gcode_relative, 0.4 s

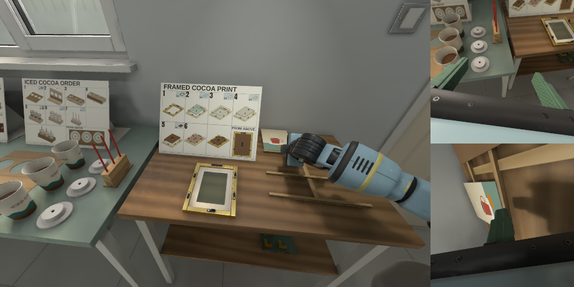R 632 -493 43, 67 -37 -64, -57 31 -76, 0. L 473 328 238, 67 -48 -56, -67 -72 -18, 110. Base. Camera 225 -30 472, 76 -28 -58, -35 -94 0

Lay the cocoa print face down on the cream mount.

T1 G91 G1 X11.5 Y-4.0 Z3.0
